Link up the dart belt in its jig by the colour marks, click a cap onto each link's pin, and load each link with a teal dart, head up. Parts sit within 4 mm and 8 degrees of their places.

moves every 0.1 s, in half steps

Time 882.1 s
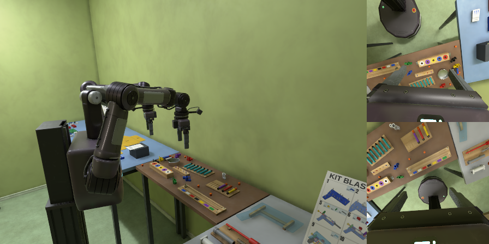C514 R495605550500600500526500404110e445532478 L445611625500600500474500596110e371542607

R497498497 L497498497
R497496497 L499494499
R499486499e503488503 L499486499e504486502
R500472497e503474503 L499474496e503474503
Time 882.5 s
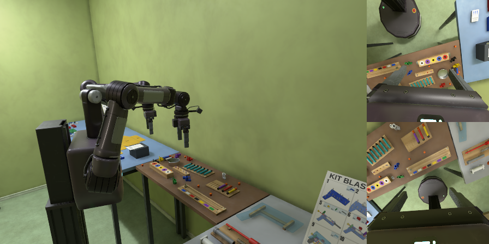C514 R495603550500600500526500404110e445531478 L445608625500600500474500596110e371540606

R499462496e503464503 L499462496e503464503
R497454497e500462503 L497452497e504458499
R499448499e498460504 L499446499e506454495
R499452499e501460504 L499452499e506456497
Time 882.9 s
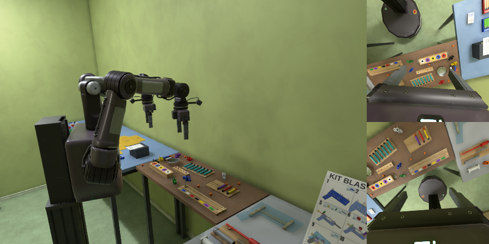C514 R495593550500600500526500404110e444522478 L445598625500600500474500596110e372531606

R497458497e503460503 L499458496e504458502
R497460497e503460503 L499460496e503460503
R499460496e503460503 L499458499e503460503
R499458496e503460503 L499458499e504458502
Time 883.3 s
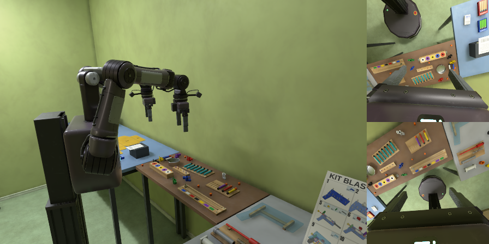C514 R495584550500600500526500404110e444513478 L445589625500600500474500596110e372522606

R497458497e503460503 L497458497e504458502
R499456499e503460503 L497456497e503458500
R499456499e501460504 L497454497e503458500
R497458497e503462503 L499456496e504458502
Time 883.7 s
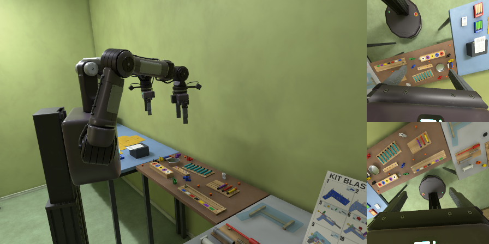C514 R495574550500600500526500404110e444503478 L445579625500600500474500596110e371513606

R499460496e503462503 L500460497e504460502
R499462496e503462503 L499462499e504460502
R497464497e504462504 L497462497e503462503
R497470497e506462503 L497468497e502466509
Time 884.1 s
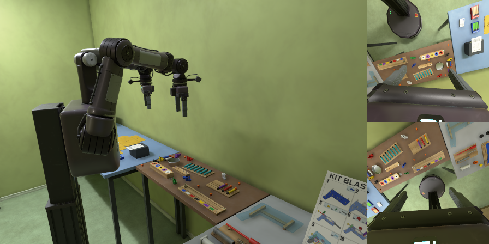C514 R495566550500600500526500404110e445495478 L445571625500600500474500596110e371504606

R497482497e506474503 L497482497e502476509
hold
hold
R500496497 L500496497
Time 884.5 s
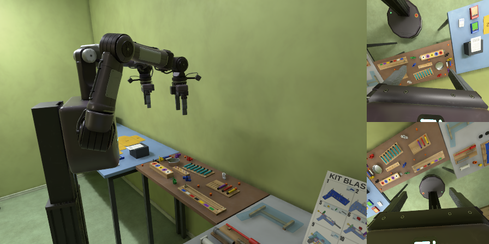C514 R495565550500600500526500404110e445491478 L445570625500600500474500597110e371501607

hold
hold
hold
L494500500
L493504504499500499500
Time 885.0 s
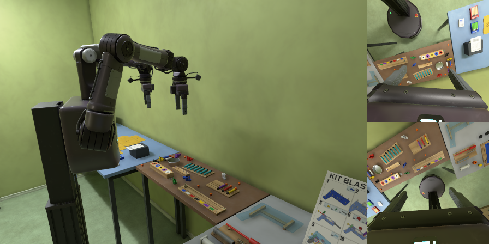C514 R495565550500600500526500404110e445491478 L445570625500600500474500597110e371501607

L491508511496500496500
L489514515495498494500
L485520516493498493500
L482528519492500491500
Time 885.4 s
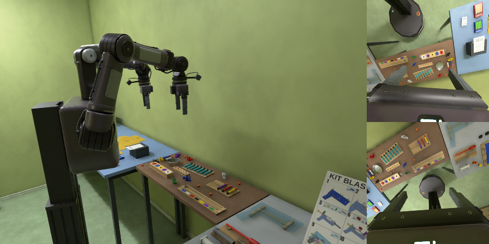C514 R495565550500600500526500404110e445491478 L443574629504600496473505596110e367505610

L484536521492502491500
L485546516491504490500e474550537
L490554512488504490500e474560543
L493564507485506489500e480566543
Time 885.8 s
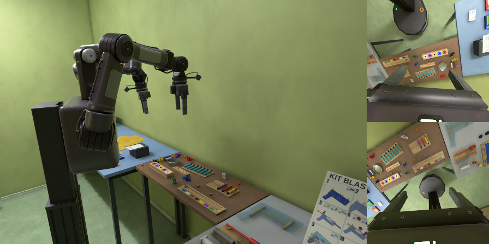C514 R495565550500600500526500404110e445491478 L440584633512598487476515596110e360516617

L499572499485510489500e484568542
L506578486486514488500e490574542
L515580475488518490500e501580545
L524584461488522490500e512584546
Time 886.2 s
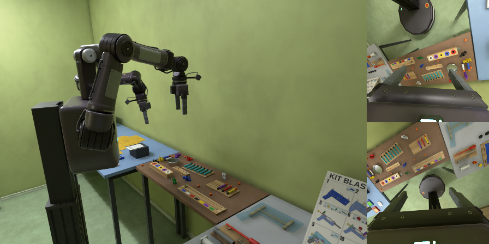C514 R495565550500600500526500404110e445491478 L441599632517595476486527595110e358533627

L532584449488526490500e521584543
L538580438491530490500e534578540
L541574427492534491500e547576539
L543568417493538490500e558570533
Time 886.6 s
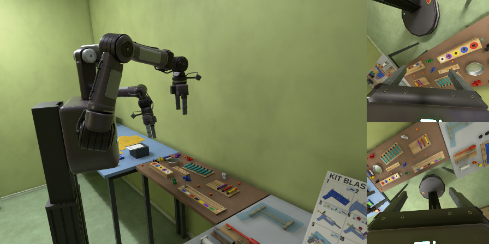C514 R495565550500600500526500404110e445491478 L450620618517591462512536592110e365550635

L545562413498540489500e565558530
L540556411502542490500e574548524
L533548412506544492500e580540522
L527544418509546492500e583530516
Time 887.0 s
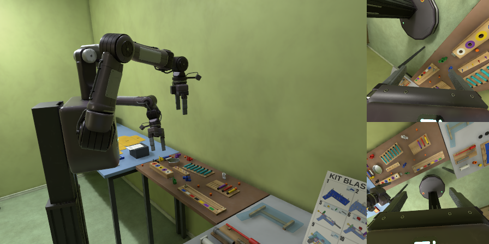C514 R496565550500600500526500404110e445491478 L460633599510590458544534583110e380562641

L521538426512546492500e583514510
L517532438516544491500e582500506
L511528449519544491500e576492500
Re501506504 L504526461520542492500e575484496
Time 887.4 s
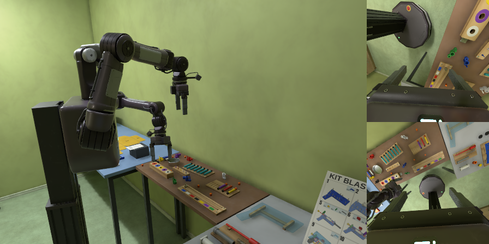C514 R496565550500600500526500404110e445491478 L464641586503594466572522566110e398563642

L502524473521538494500e570476493
L501522486521536494500e561474490
Re504504504 L500518494521532497500e556472487
L500514503521528497500e549468488
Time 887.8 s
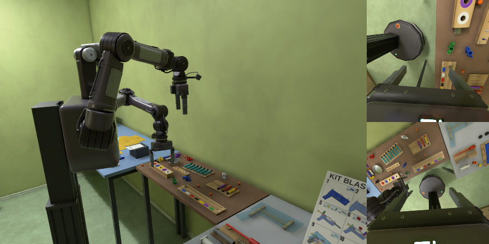C514 R496565550500600500526500404110e445491478 L465646582499598480587510548110e412557640

L500510508520524495500e540472485
L501506510519520496500e534474487
L500504511514518498500e527478486
L500502508511514498500e520482489
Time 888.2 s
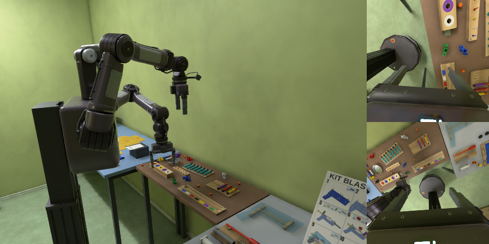C514 R495565550500600500526500404110e445491478 L466648585499600495595502531110e420551637

L498500507510510499500
L498500504
hold
L499498499
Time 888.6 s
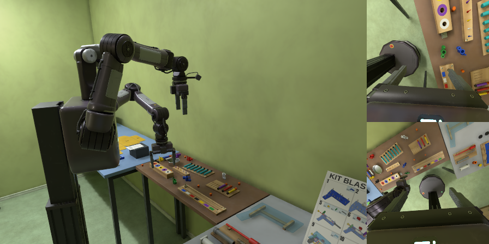C514 R495565550500600500526500404110e445491478 L466649586500600500596500527110e421550637

hold
hold
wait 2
L499498496
hold
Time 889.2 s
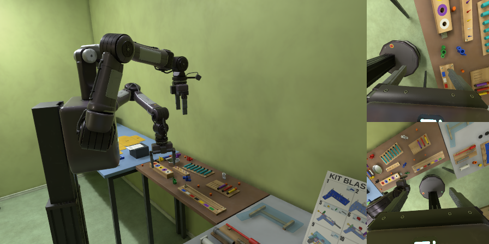C514 R495565550500600500526500404110e445491478 L466649586500600500596500527110e421550637

hold
L497498497
B504500501
B513500504
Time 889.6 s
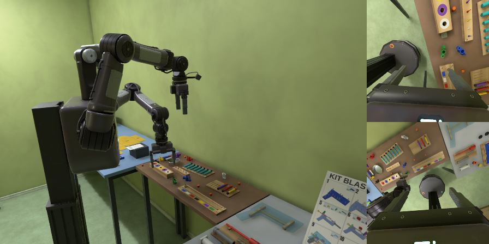C514 R496564550500600500527500404110e445491478 L466648586500600500596500527110e422550637

B524499507
B533499510
B540499512
B544499513
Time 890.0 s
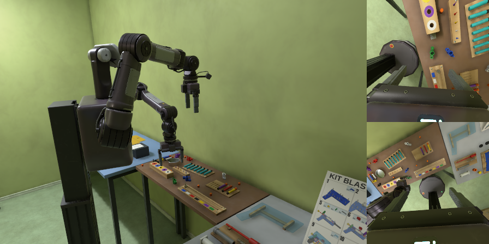C514 R511565557500600500530500404110e460491483 L479649593500600500595501530110e432550641

B544499513
B542499513
B537499511
B530499509
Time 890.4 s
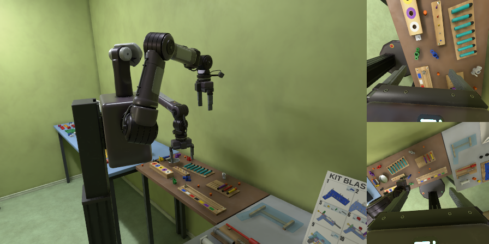C514 R524565565500600500533500406110e478491490 L492649599500600499594501533110e444550647

B521499506
L496496496 B510499503
L496496496501500499500
hold
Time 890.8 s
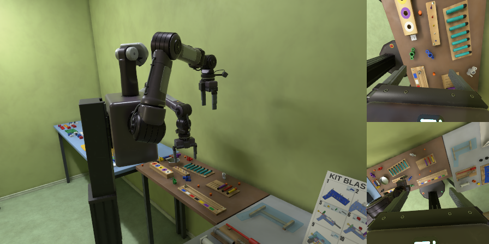C514 R529565568500600500534500406110e484491492 L496648601500600500594500534110e448550649

hold
hold
hold
hold
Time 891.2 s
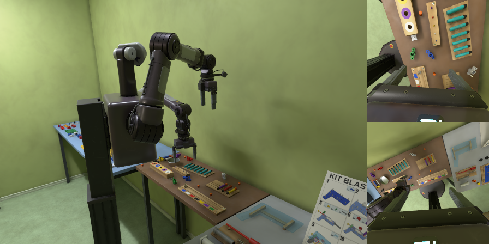C514 R529565568500600500534500406110e484491492 L496649602500600500594500534110e448550648

hold
hold
hold
R497498497500502500500
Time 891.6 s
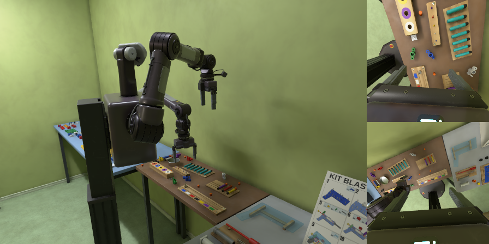C514 R529565568500600500534500406110e484491492 L496648601500600500594500534110e448550648

R502500496500512500500
R504500496500526500500
R504500496500548500500
R506498495500566500500
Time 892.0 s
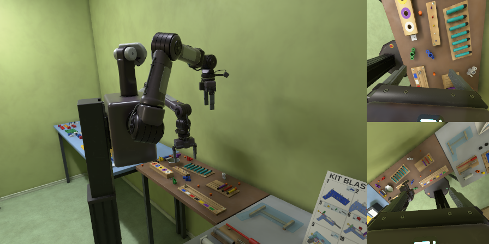C514 R530565568500600500513500401110e485492492 L496649602500600500594500534110e448550648

R507498493500580500500
R507498493501588499500
R507500493501590499500
R509500492500590500500
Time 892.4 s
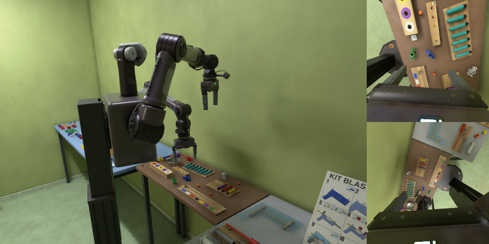C514 R532565567500600500451500413110e489493492 L496648602500600500594500534110e448550648

R510498493500590500500
R509498495500590500500
R507500493500590500500
R507500493500590500500
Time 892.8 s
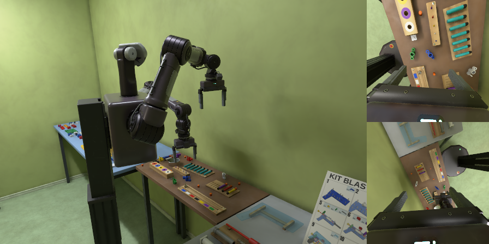C514 R534565566500600500404500473110e494495494 L496648602500600500594500534110e448550648

R510498493500590500500
R510500493500590500500
R509500492499590499500
R507500493499590499500e507508510
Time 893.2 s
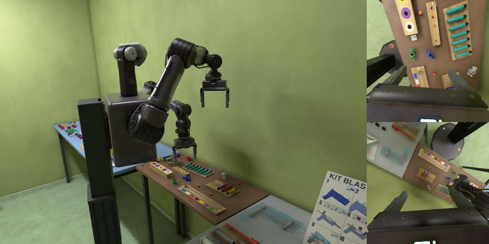C514 R537565565500600500406500533110e499498495 L496648602500600500594500534110e448550648

R507500493500590500500e501502507
R507498493500590500500e501504507
R509498492501590499500e504504510
R509500492500590500500e502506509
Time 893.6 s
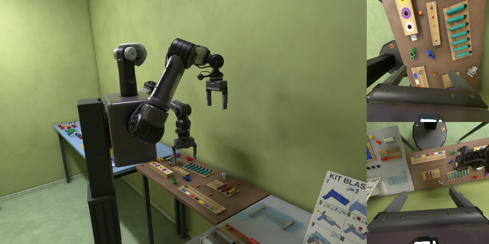C514 R539565564500600500456500590110e499499496 L496649602500600500594500534110e448550648

R510500493500592500500e498502507
R509500495500590500500e498502507
R507498493500590500500e501504507
R507498493500592500500e504506507 L499500499500498500500
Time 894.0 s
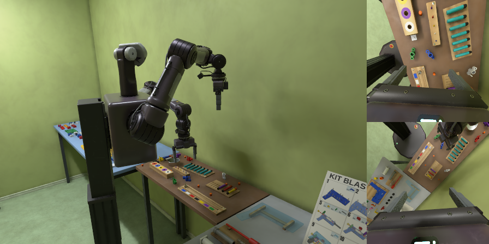C514 R541565564500600500525500597110e499499496 L496648602500600500594500534110e448550648

R507498493500592500500e504506507 L500508500500490500500
R509500492500590500500e502506509 L499518501500478500500
R509500492500590500500e502506509 L500532506500460500500
R509500495500590500500e505506509 L500546508500442500500
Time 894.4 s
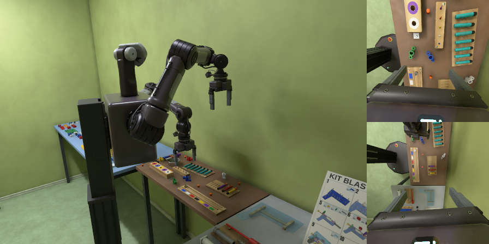C514 R544565563499600500581500559110e500499496 L496654603500600500583500555110e449552649

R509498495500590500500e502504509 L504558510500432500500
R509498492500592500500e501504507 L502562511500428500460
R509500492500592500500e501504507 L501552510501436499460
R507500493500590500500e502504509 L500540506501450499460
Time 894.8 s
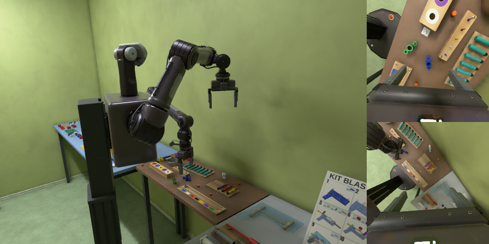C514 R546565562499600500600501493110e500500497 L497667605500600500546500589110e451559649

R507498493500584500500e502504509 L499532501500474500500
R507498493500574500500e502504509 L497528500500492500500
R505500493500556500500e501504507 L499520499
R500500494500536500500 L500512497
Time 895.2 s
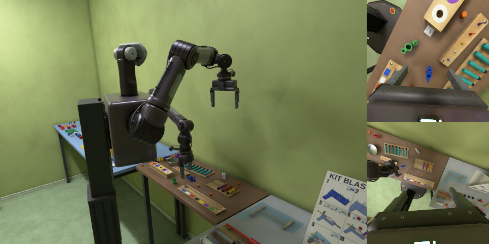C514 R548565562500600500586500449110e500500497 L497672606500600500539500592103e452562648

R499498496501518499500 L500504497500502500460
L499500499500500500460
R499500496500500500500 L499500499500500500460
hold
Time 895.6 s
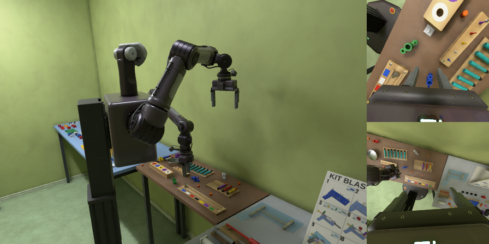C514 R548565562500600500582500442110e501500497 L497673606500600500540500592038e452562648

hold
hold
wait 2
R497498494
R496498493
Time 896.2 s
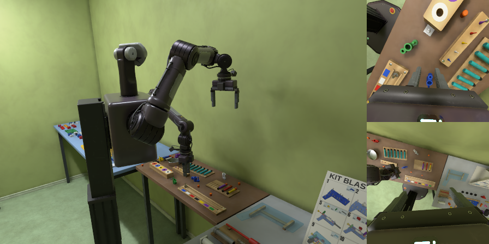C514 R548565561500600500582500442110e500500497 L497673606500600500540500592034e452562648

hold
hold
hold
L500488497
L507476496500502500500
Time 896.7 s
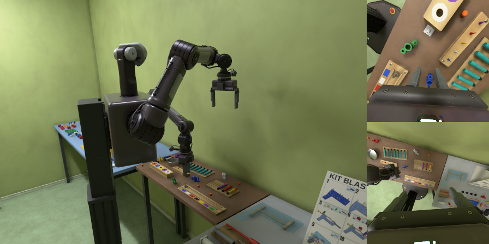C514 R548565561500600500582500442110e501500496 L497673606500600500540500592034e452562648

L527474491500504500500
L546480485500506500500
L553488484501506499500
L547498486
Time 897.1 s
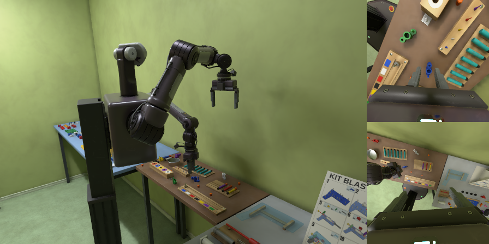C514 R548565561500600500582500442110e501500496 L504668604500600500543500590034e458560646

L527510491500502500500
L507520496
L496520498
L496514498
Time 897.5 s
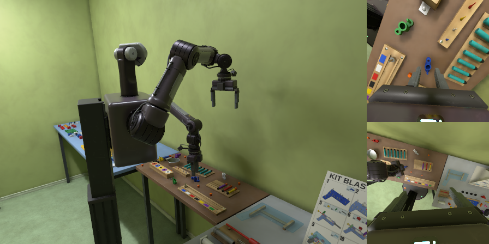C514 R548565561500600500582500442110e500500496 L510672603500600500544500590034e462562644

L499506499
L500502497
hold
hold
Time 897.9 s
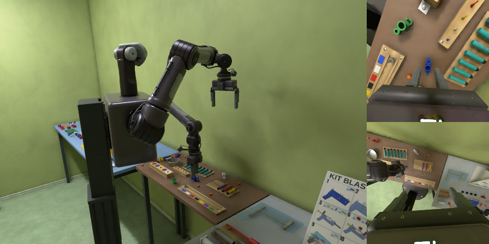C514 R548565561500600500582500442110e500500496 L509673603500600500544500590034e462563643

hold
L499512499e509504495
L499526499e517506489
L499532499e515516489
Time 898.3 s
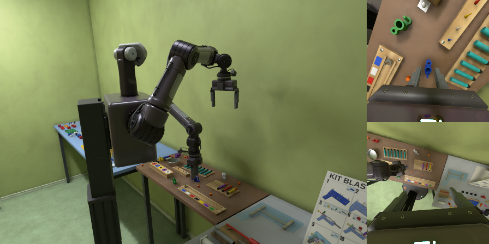C514 R548565561500600500582500442110e500500497 L509677603500600500544500590034e464564643

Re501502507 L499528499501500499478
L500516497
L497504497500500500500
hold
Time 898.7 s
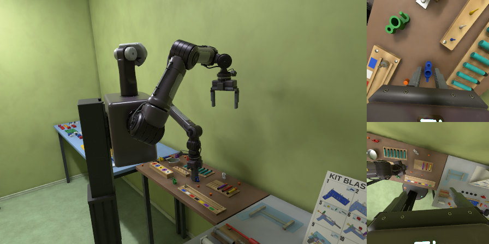C514 R548565561500600500582500442110e500500496 L509680603500600500544500590032e464566642

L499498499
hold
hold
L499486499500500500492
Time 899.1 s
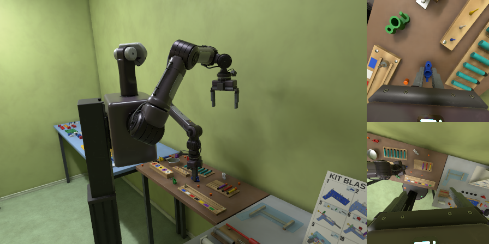C514 R548565561500600500582500442110e500500496 L509680603500600500544500590019e464566642

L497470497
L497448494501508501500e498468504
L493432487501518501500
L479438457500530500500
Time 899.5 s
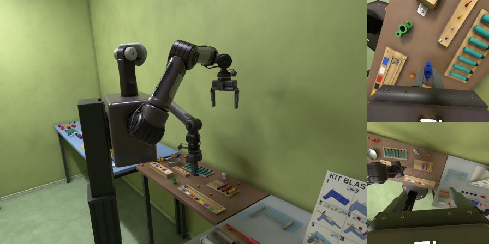C514 R548565561500600500582500442110e500500496 L509668601500600500552500585019e463560643

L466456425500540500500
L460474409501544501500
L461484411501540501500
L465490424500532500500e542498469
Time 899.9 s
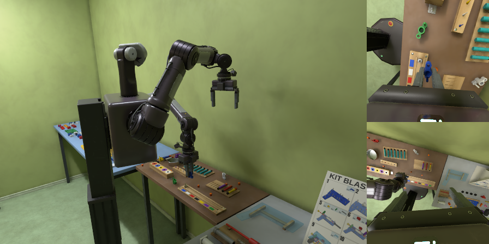C514 R548565561500600500582500442110e500500497 L501663584500600501574500567019e469558639

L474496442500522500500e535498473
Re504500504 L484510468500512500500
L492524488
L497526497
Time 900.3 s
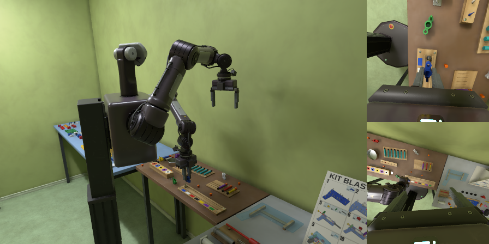C514 R548565561500600500582500442110e500500497 L498666576500600501581500559019e475559635

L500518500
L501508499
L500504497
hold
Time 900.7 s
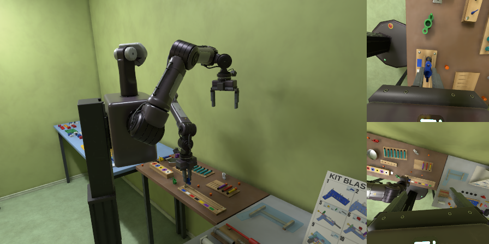C514 R548565561500600500582500442110e500500497 L498669576500600501581500559019e475561635

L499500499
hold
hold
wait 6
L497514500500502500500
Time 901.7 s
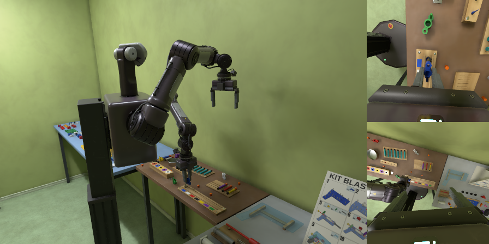C514 R548565561500600500582500442110e500500497 L498669576500600501581500559019e475561635

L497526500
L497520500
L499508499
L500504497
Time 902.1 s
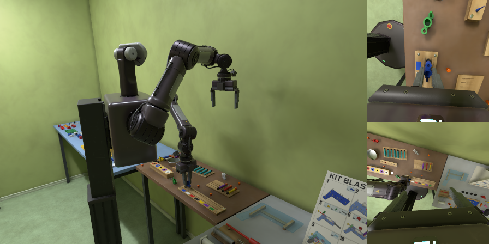C514 R548565561500600500582500442110e500500497 L498673577500600500581500558019e475564635

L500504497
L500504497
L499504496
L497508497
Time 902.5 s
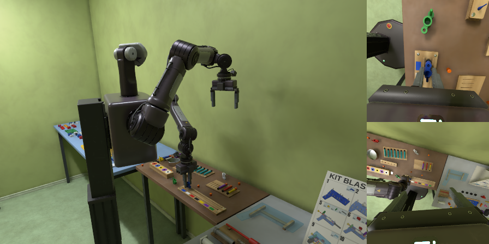C514 R548565561500600500582500442110e500500497 L498674577500600501581500558019e476565634

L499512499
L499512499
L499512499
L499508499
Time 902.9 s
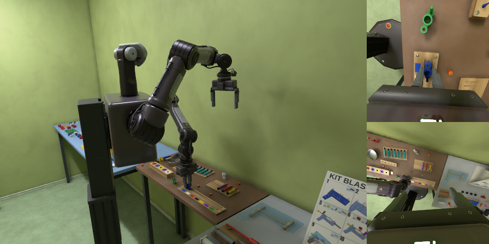C514 R548565561500600500582500442110e500500497 L498677577500600500581500558019e476566634

hold
hold
L499500499500500500513
hold
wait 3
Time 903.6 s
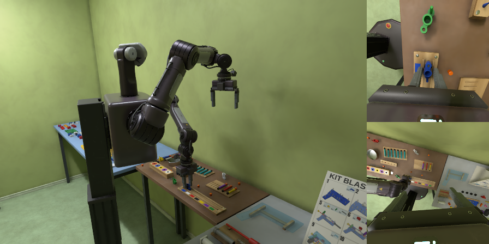C514 R548565561500600500582500442110e500500497 L498677577500600500581500558029e476567634

hold
L499488499500502500500
L499472499
L518460508503510497500
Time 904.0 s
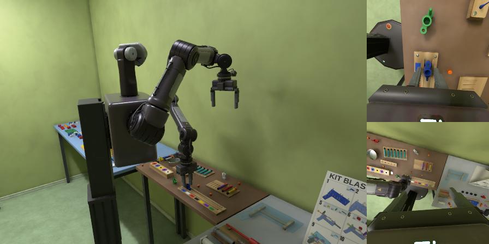C514 R548565561500600500582500442110e500500497 L498675577500600500582500557032e475565634

L548458526507522493503
L578468543510528491500e507460493
L598484553512530492500
L611494561513530491500
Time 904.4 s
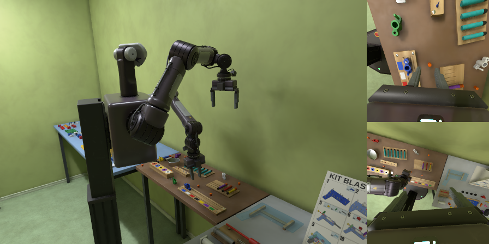C514 R548565561500600500582500442110e500500497 L513669586506600506591492540035e477558633

L615498563512530489500
L611498561512530489500e513508488
L608498561512530489500
L597498555510528491500
